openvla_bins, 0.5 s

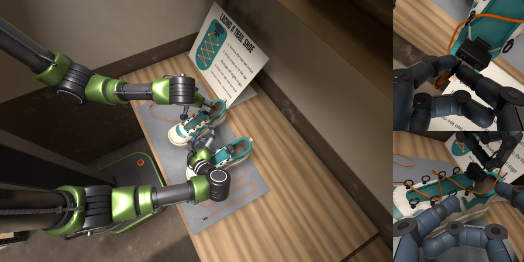R 14 8 720, 5 -78 62, 88 -27 -40, 4, tips 0 -7 145, 12 48 147, -12 -21 98. L 49 -97 738, 61 19 77, -68 -38 63, 0, tips 0 5 144, 12 -11 145, -12 21 97. Base. Camera 800, 0 -41 -91

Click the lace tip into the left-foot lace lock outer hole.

128 128 128 128 128 128 8 128 128 128 128 128 128 128 128 128 128 126 125 128 138 151 0 128 128 128 128 128 128 128 128 128 128 128 128
